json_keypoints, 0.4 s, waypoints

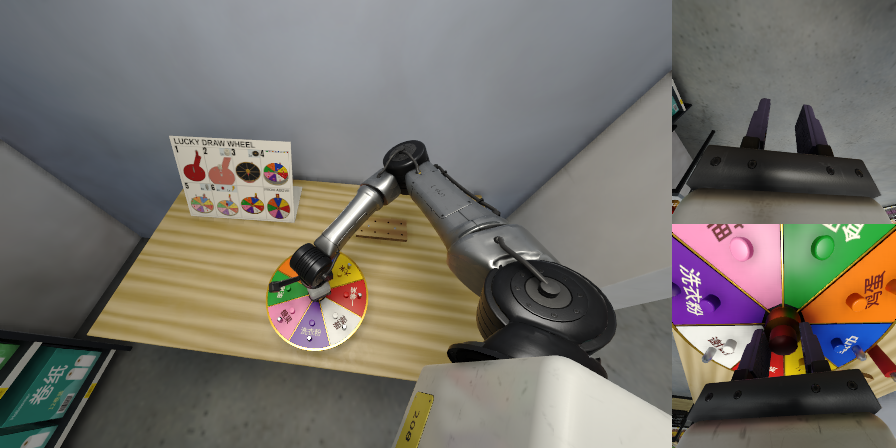R 360 -194 94, 1 0 -100, 87 -50 1, 38. L 360 330 187, 0 0 -100, -86 -51 0, 34. Base. Head -56 57. Camera 199 -58 738, 31 -46 -83, -83 -56 0
{"right": {"points": [358.8, -194.5, 214.0, 334.7, -179.9, 93.8, 385.2, -208.8, 94.3]}, "left": {"points": [360.0, 329.5, 307.3, 337.0, 316.4, 187.2, 383.4, 343.6, 187.4]}, "base": [0.0, 0.0, 0.000], "head": [-0.977, 0.988]}

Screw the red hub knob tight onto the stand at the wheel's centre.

{"right": {"points": [358.7, -194.5, 214.1, 341.7, -183.9, 94.0, 377.9, -204.7, 94.2]}, "left": {"points": [360.0, 329.7, 307.3, 337.0, 316.5, 187.2, 383.4, 343.7, 187.4]}}
